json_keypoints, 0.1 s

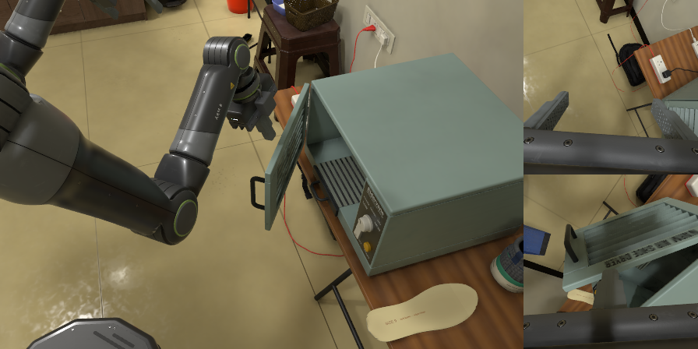R 555 -314 297, 20 -30 -93, 98 -2 21, 0. L 659 86 421, 52 -10 -85, 23 -94 25, 110. Camera -45 -621 951, 57 31 -76, 47 -88 -1
{"right": {"points": [531.0, -277.7, 409.2, 544.9, -313.7, 295.2, 564.4, -314.0, 299.4]}, "left": {"points": [596.6, 97.6, 522.6, 673.8, 24.5, 437.0, 643.4, 146.5, 404.1]}}

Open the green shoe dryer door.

{"right": {"points": [539.6, -329.5, 405.7, 569.6, -354.6, 291.8, 588.4, -354.4, 298.5]}, "left": {"points": [596.1, 96.8, 522.9, 673.3, 23.8, 437.2, 642.9, 145.9, 404.5]}}
